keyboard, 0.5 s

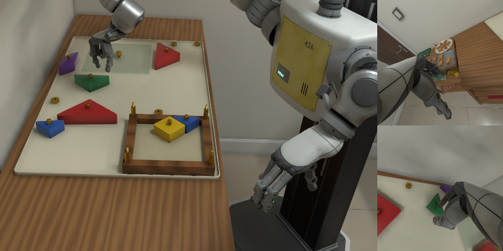R -242 693 1319, 0 100 1, -82 0 57, 13, tips 15 30 134, 17 71 135, 7 47 80, -11 43 72. L 220 576 629, 0 100 0, 90 0 43, 104, tips 9 10 133, 25 -112 135, 6 -113 135, -11 -113 131. Base. Camera 810, 3 57 82, 100 -6 0

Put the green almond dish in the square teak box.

R> a48 f30 w46 k1 e2
